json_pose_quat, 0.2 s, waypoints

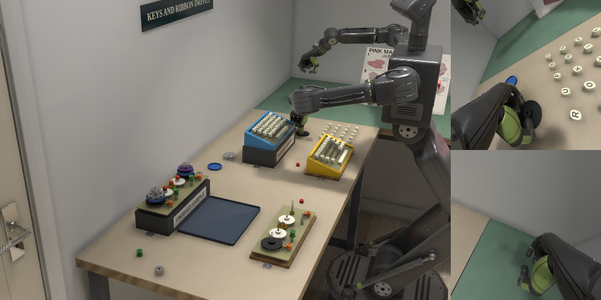R 522 -459 998, 0 0 -100, 94 -33 0, 9, tips 17 30 106, 18 65 108, 6 43 74, -10 40 66, -22 39 59. L 450 -126 824, -1 1 -100, -26 97 1, 18, tips 17 -23 106, 17 -70 108, 6 -44 74, -10 -40 66, -21 -39 60. Base. Camera -61 1934 1687, 36 -84 -41, -92 -39 0
{"right": {"position": [0.522, -0.459, 0.998], "rotation": [0.002, 0.816, 0.579, 0.001], "gripper": 0.009, "thumb": [0.017, 0.030, 0.106], "index": [0.018, 0.065, 0.108], "middle": [0.006, 0.043, 0.074], "ring": [-0.010, 0.040, 0.066], "little": [-0.022, 0.039, 0.059]}, "left": {"position": [0.450, -0.126, 0.824], "rotation": [0.006, 0.130, -0.992, -0.005], "gripper": 0.018, "thumb": [0.017, -0.023, 0.106], "index": [0.017, -0.070, 0.108], "middle": [0.006, -0.044, 0.074], "ring": [-0.010, -0.040, 0.066], "little": [-0.021, -0.039, 0.060]}, "base": [0.000, 0.000, 0.000]}

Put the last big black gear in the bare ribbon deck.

{"right": {"ring": [-0.010, 0.041, 0.065], "little": [-0.021, 0.039, 0.059]}, "left": {"position": [0.450, -0.126, 0.825], "gripper": 0.017, "thumb": [0.017, -0.026, 0.106], "index": [0.017, -0.068, 0.108], "middle": [0.006, -0.044, 0.073]}}
